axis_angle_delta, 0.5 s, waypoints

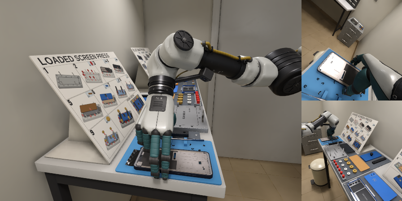R 554 -491 12, 1 0 -100, 73 68 0, 83, tips 14 -3 124, 23 96 125, 6 96 125, -10 41 65, -22 40 58. Base. Camera 731 -255 240, -51 -80 -31, -83 55 -6

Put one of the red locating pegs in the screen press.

position: 0.0 -0.1 2.2; gripper: 7.3; thumb: 0.1 0.9 0.1; index: 0.0 -0.4 0.0; middle: 0.0 -0.4 0.0; ring: 0.0 0.0 0.0; little: 0.0 0.0 0.0
